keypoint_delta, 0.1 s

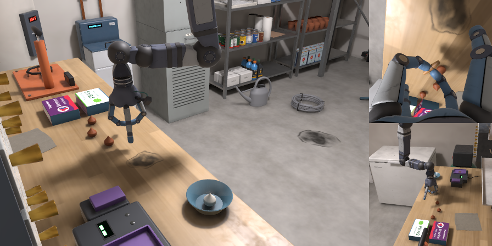R -197 537 934, 0 100 1, -97 1 -23, 6, tips 0 -11 131, 96 0 142, 0 11 131, -98 0 141. Base. Camera 616, -1 49 87, 100 1 0

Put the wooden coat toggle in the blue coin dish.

R525500450494500496506500500t500502499i500500500m500497498r500500500 B500500500
